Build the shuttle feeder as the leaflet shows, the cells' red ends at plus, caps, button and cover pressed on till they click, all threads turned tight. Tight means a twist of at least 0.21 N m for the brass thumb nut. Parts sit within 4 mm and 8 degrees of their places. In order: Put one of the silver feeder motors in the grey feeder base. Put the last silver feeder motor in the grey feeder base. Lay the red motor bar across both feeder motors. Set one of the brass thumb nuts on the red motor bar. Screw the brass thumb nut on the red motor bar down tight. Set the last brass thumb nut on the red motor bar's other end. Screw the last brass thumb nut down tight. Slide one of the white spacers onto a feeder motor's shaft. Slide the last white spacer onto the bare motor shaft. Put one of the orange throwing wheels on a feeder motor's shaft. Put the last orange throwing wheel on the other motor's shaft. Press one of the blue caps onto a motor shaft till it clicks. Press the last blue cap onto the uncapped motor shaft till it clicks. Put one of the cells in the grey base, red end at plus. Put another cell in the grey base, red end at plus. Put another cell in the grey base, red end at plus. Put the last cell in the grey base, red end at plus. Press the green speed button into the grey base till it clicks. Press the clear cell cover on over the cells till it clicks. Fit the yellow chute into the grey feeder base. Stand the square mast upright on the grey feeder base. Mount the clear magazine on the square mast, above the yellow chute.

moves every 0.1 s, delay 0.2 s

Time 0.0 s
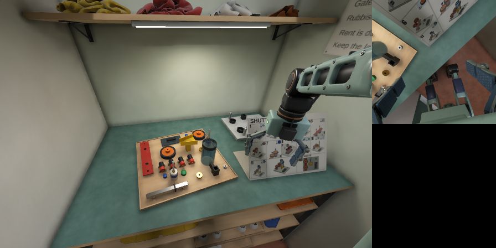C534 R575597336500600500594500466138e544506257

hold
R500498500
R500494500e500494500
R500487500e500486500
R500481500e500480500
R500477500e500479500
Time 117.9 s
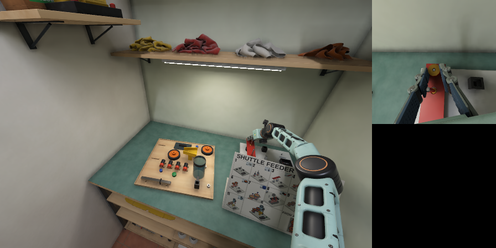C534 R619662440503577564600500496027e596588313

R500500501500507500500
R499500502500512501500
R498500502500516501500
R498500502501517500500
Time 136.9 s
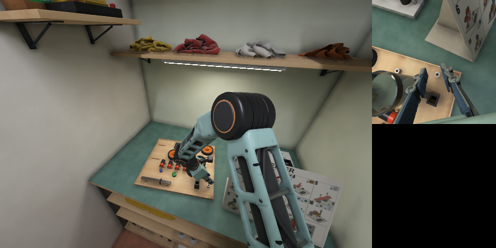C534 R530667362550585518534500406034e525535308

hold
hold
R500506500e503505504
R500513500
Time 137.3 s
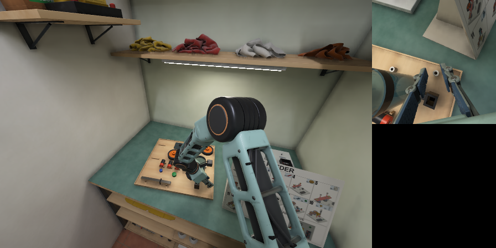C534 R530671362550585518534500406034e524538311

R500517500
R500516500
R500513499
R500509500
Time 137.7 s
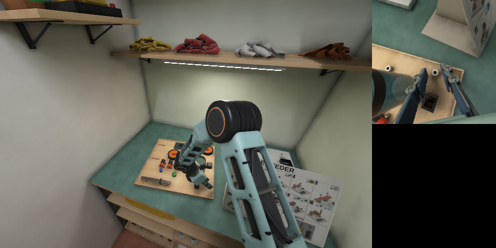C534 R530676362550585518534500406034e524541313

hold
hold
hold
R500500500500500500466
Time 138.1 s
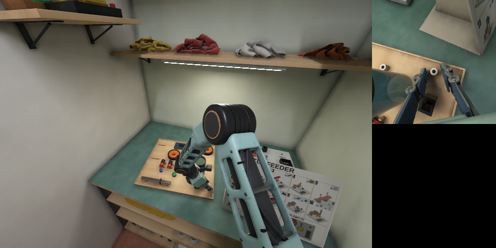C534 R530680362550585518534500406034e522544315

hold
hold
hold
hold
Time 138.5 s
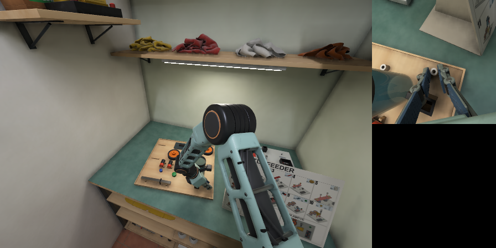C534 R530680362550585518534500406016e522544315

hold
hold
hold
R500491500
R500481501
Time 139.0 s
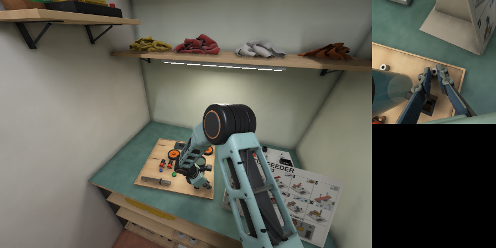C534 R530680362550585518534500406016e522544315

R501468502
R503459504499499500500
R505454509499497500500
R509453515500494499500
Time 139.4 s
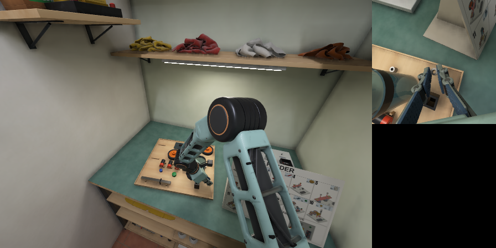C534 R530669363549585519535500406016e524538311

R514457522500493499500e519481483
R518461528500492500500e521486487
R523468532500491500500e520490492
R526473534500491500500e519495495
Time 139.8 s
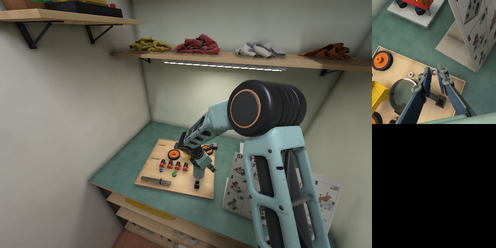C534 R535649371548585523543500410016e531528303

R530479535500490500500
R533484537501490500500
R535487537501489499500
R536490537501489499500
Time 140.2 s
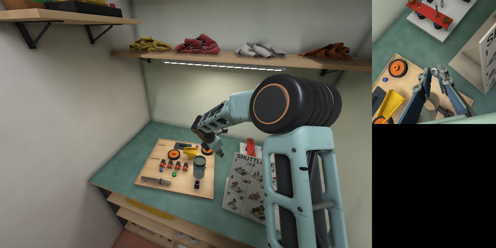C534 R547638385544585529556499417016e540525300

R537493535501489500500
R540495534501489500500
R541497533500489500500
R541498532501489500500e532516509
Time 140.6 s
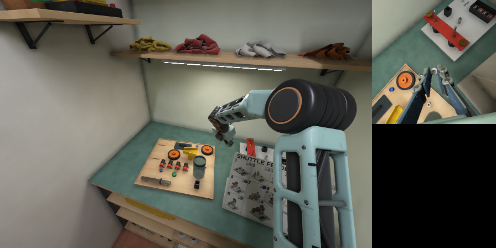C534 R563634401539585536568499427016e549528302

R542499531501490500500
R543500529501491500500
R543502528501491500500
R545504526501491500500
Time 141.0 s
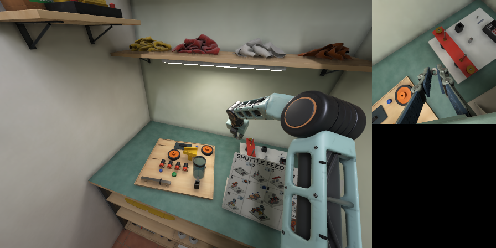C534 R582634415533585541579499438016e562535306

R546506524501493500500
R545508521501494500500
R542513518
R536517514
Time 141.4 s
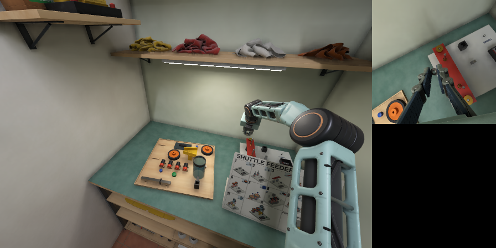C534 R602636426527585544585500448016e575547310

R522517508
R510514503
R503508501
hold
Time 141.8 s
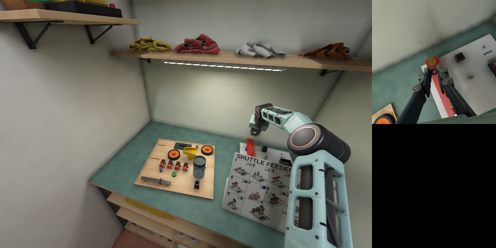C534 R615642430526585545587500450016e582561314

hold
hold
R499504500
R499508500
R499509500
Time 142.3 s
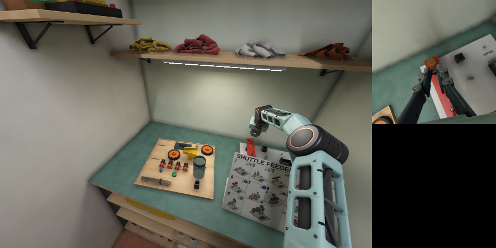C534 R615644431527585546586500450016e582562315

R499506500
R500505499
R500505499
R500504500
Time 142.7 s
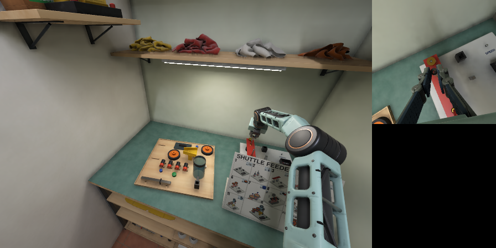C534 R615647431527585546586500450016e582563315

hold
hold
hold
R500506500
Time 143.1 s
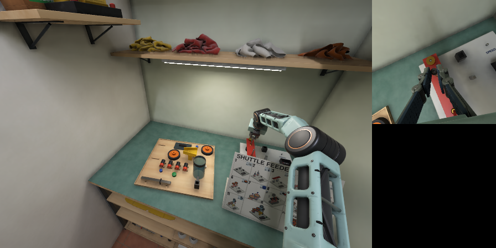C534 R615648431527585546586500450016e582564316

R500513500
R500519500e503510502
R500521500e504512503
R500520500
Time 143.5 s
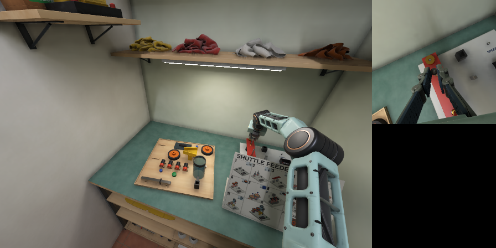C534 R615652431527585546587500450016e582565316

R500519500
R500514500
R500508500500500500511
hold
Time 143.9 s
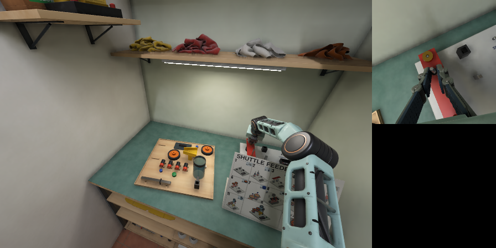C534 R615661431527585546586500450016e583570317

hold
R500500500
hold
hold
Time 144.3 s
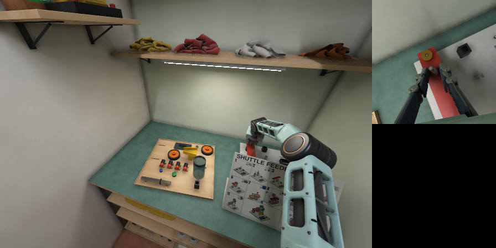C534 R615662431527585546586500450027e583571318

R500492500
R499483499
R494478493
R488478486
R479481478497503501500
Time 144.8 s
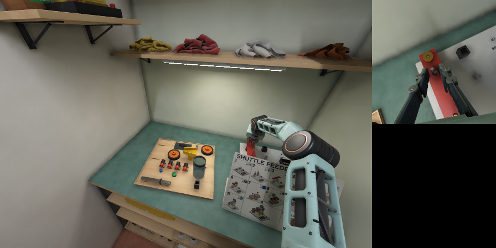C534 R614657430527585546587500450027e583568317

R473487474494507504500
R465492472491511506500
R461494471489513507503e486486499
R459496474489513508500
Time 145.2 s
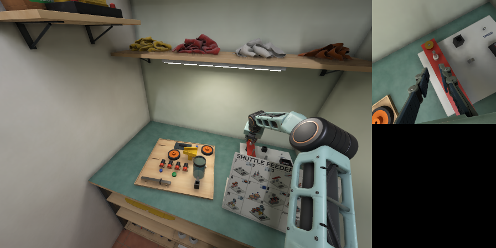C534 R605650420527588540583500444027e579555313

R462499477489513509500
R462500479490513510500
R462500482490513510500
R462501483491514510500
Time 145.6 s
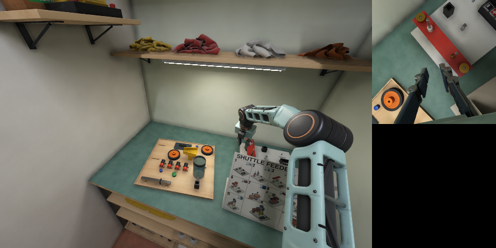C534 R588648410522595521570500429030e573550313

R462503485491514511503
R463503486492513511500
R463503487493513512500
R460505488493513512500
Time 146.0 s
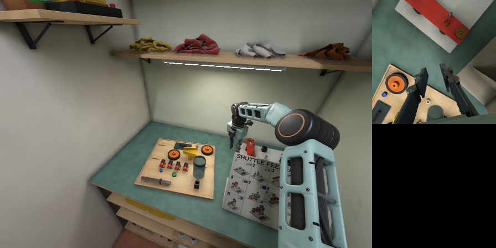C534 R572649403509599506554500416033e570550315

R459506490494514512500
R458509492495513512500e501508504
R457512492495513512500e503510504
R457520495496513512500
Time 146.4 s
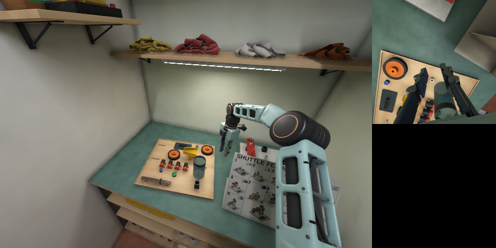C534 R554651398492600497536500407033e568553317

R458527498497511511500
R467532500499508508500
R480533501
R490528501500501501500
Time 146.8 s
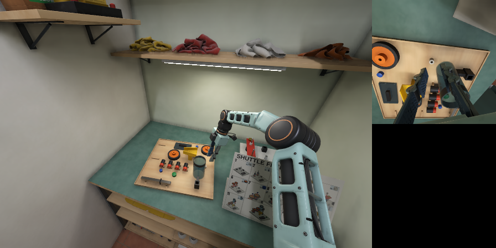C534 R536661396475597494519499402033e568558320

R496519501500500501500
R500509501
hold
hold
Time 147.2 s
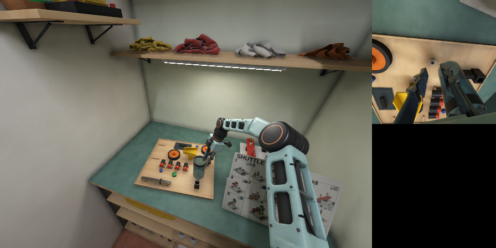C534 R532671396473596495517499401033e567565323

hold
R500506500
R500513500
R500518500
R500517500
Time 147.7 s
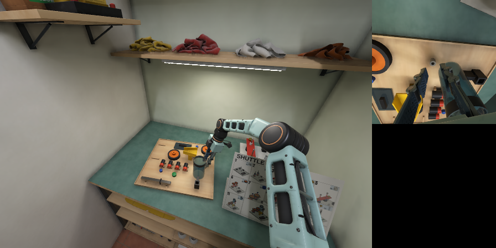C534 R532672397473596495517500402033e567565323

R500513500
R500508500
R500504500
hold
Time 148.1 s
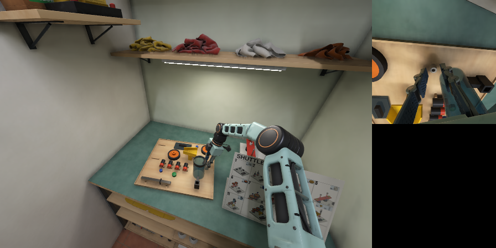C534 R532679397473596495517499402033e566570325

hold
R500500500500500500467
hold
hold
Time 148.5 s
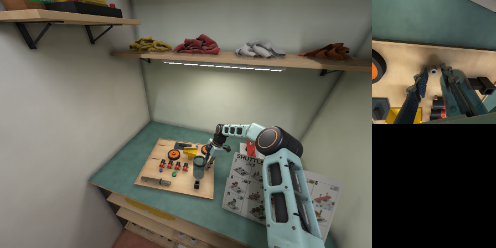C534 R532680397473596495517500402033e566570325

hold
hold
hold
hold
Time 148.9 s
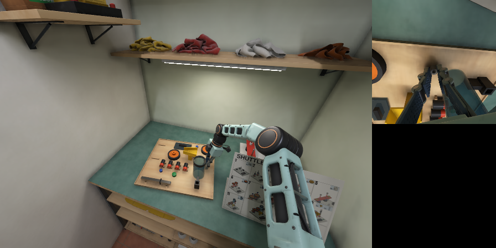C534 R532680397473596495517500402016e566570325

hold
R500490500
R500480500e503489495
R500469500e503484493
R500463500e501480492
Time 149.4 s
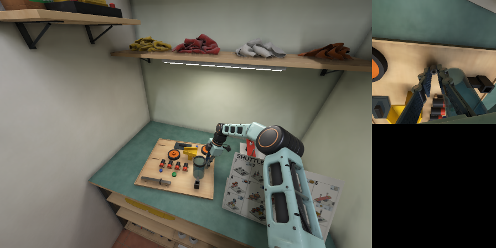C534 R532677397473596495517500402015e566569325

R503459500500502500500e501477491
R506459500499505500500e501476488
R513458501499511500500e504476487
R520460503500516500500
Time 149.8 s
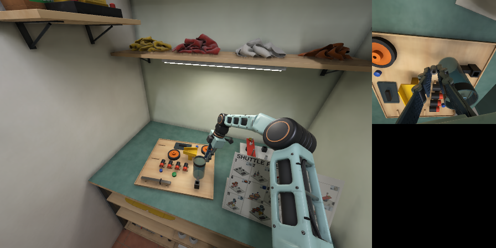C534 R533661397473596496515500401015e567560321

R526466503500518500500
R530474503499518500500
R533481504499518500500
R534486504500519500500
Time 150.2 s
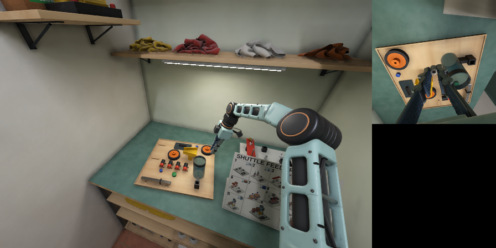C534 R542645398473596502491500400015e570550314

R535490504500519500500
R535492504500518500500
R535495504500518500500
R535496504500519500500e510497492
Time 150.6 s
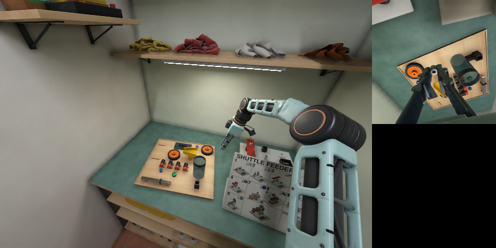C534 R557639399474596509463499407015e573545310

R535497504500518499500e510499493
R536498504500518499500e507500495
R537499505501518500500
R540500505501518500500
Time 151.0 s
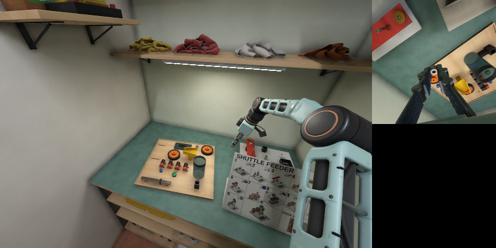C534 R572638401478596516439499421015e577544306

R543502505500519500500
R546504505500518499500
R546507505500513499500
R544510505500508499500
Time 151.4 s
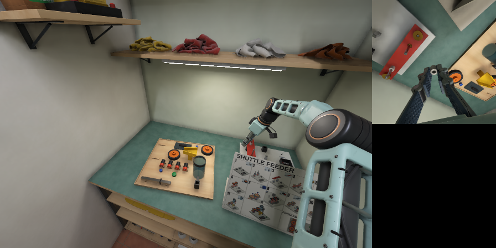C534 R588637403483596521421499438015e581545306

R530514504501504500500
R515514501
R505507500
R501502500
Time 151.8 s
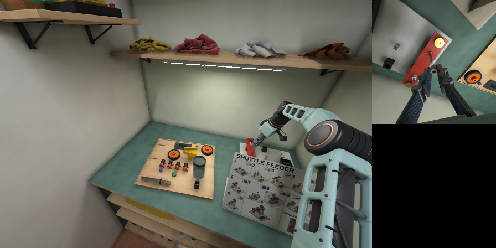C534 R606643404486596524413499450015e585554308

hold
hold
R499505500
R499509500
R499509500
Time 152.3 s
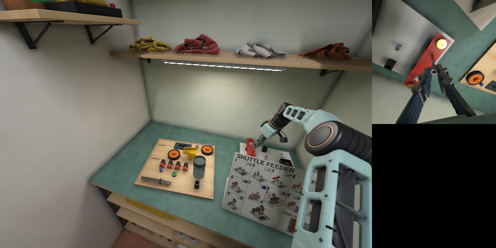C534 R607644404486596524413500450015e586554308

R500506500
R500505500
R500505500
hold
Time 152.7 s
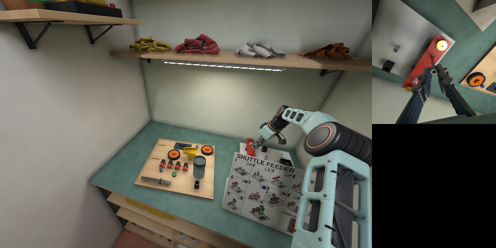C534 R607647404486596524413500450015e586556309

hold
R500499500499500500500
hold
hold
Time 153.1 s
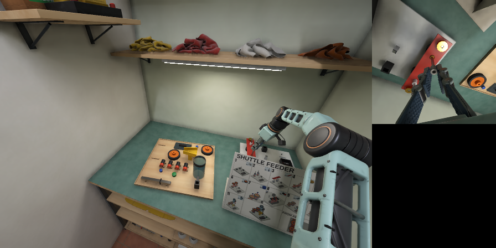C534 R607649404486596524413500450015e587556309

R500507500
R500513500
R500519500
R500521500
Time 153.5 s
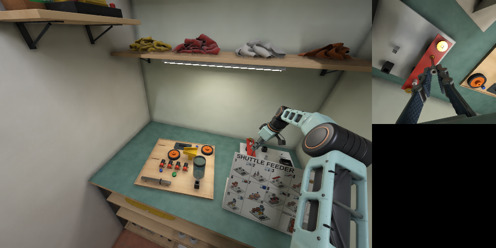C534 R607649404486596523413500450015e586557310

R500521500e505509500
R500519500
R500513500
R500508500500500500511
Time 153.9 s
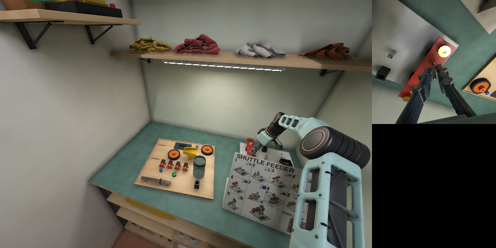C534 R607657404486596523413500450015e588561311

hold
hold
hold
hold
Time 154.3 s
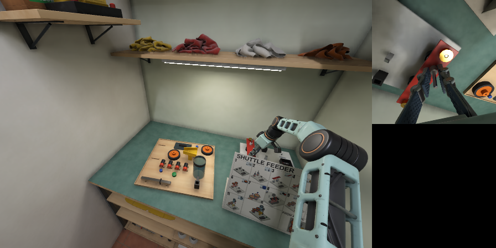C534 R607662404486596523413500450025e588563311

hold
R500492500
R499485501
R494482508
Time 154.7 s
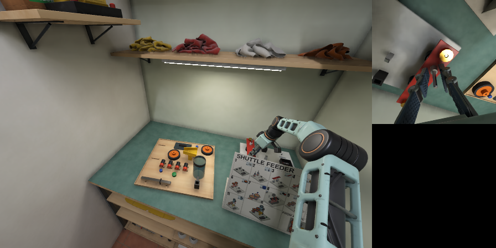C534 R607662404486596523413500450027e588563311

R487483517
R478488524501500500500
R472492527502500501505
R466495528502500501500
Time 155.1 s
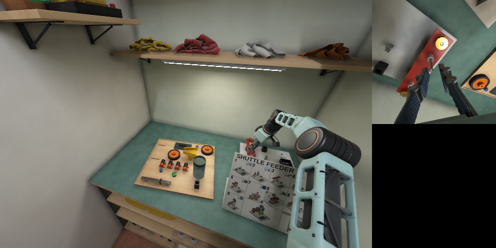C534 R603654409486596523413500450027e586562312

R461496528503500501511
R457498526503500502500
R456499524503500502505
R454501521503500502500
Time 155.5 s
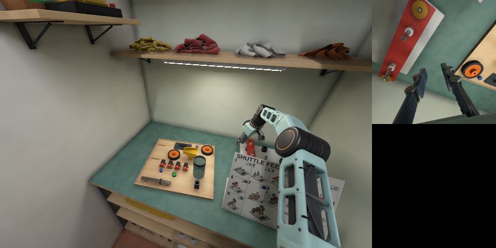C534 R587652421485595527413500450038e577566319

R453502518504500502500
R452503514504500502500e485496505
R452505511503500501500e485496503
R451510507503500501500e483494503
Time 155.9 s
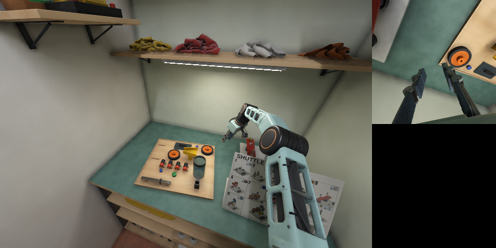C534 R567653431482593531413500450042e568568324

R452514504503500502500
R462520500
R471524498
R482523498
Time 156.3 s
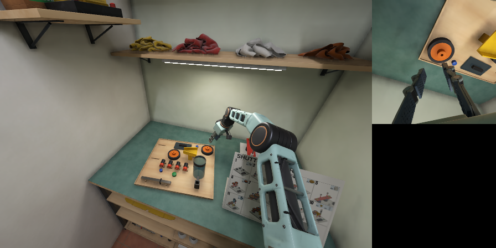C534 R547657433480592535413500450042e561566325

R494516499
R499509499
hold
hold
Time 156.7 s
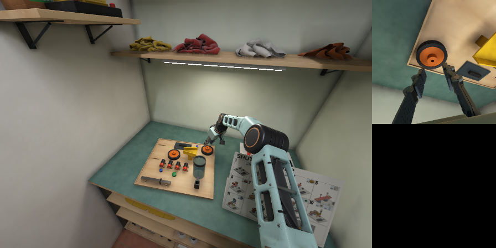C534 R540666433480592535413500450042e557568327

hold
R501506500
R500513500
R500517500
R500517500
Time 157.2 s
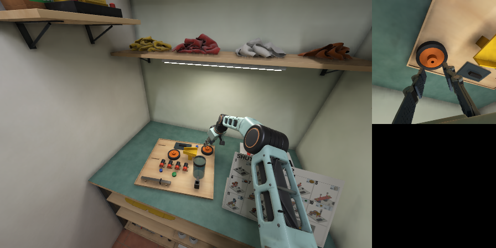C534 R540667433480592535413500450042e557569327

R500513500
R500508501
R500503500
hold
